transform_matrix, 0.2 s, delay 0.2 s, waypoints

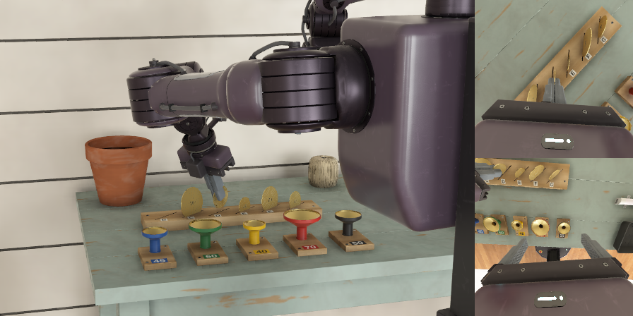R 509 -56 234, 0 0 -100, 0 -100 0, 110. L 675 105 66, 21 -37 -90, -87 -50 0, 0. Camera -846 695 544, 90 -37 -24, -38 -92 0
right matrix: 1.000 -0.001 -0.001 0.509 -0.001 -1.000 -0.002 -0.056 -0.001 0.002 -1.000 0.234; gripper: 0.110
left matrix: 0.449 -0.867 0.215 0.675 -0.783 -0.498 -0.372 0.105 0.430 -0.001 -0.903 0.066; gripper: 0.000

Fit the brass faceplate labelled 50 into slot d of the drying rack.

right matrix: 1.000 -0.001 -0.001 0.509 -0.001 -1.000 -0.001 -0.055 -0.001 0.001 -1.000 0.234
left matrix: 0.448 -0.867 0.220 0.678 -0.779 -0.499 -0.380 0.106 0.439 -0.001 -0.899 0.062
